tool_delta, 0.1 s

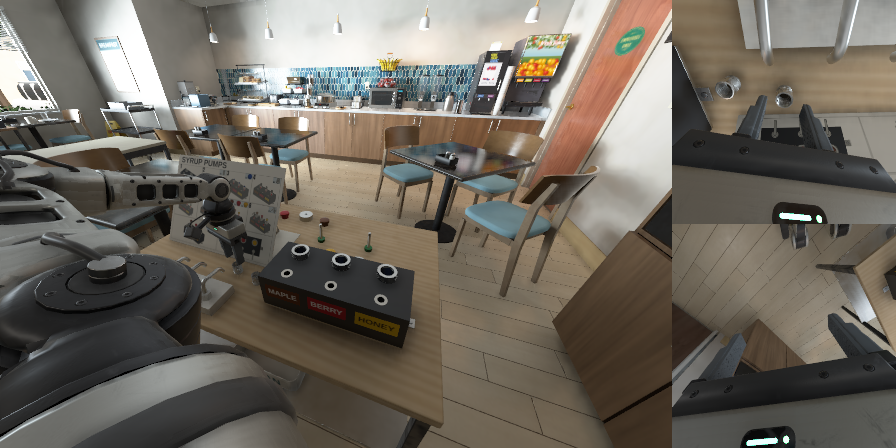R 373 32 -98, 0 100 0, -67 0 74, 110. L -289 418 487, 0 100 0, -82 0 57, 44. Base. Head 48 32. Camera 478, 0 54 84, 100 0 0

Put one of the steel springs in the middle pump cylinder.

R500500500 L500500504500500500500 B500500500 E499500
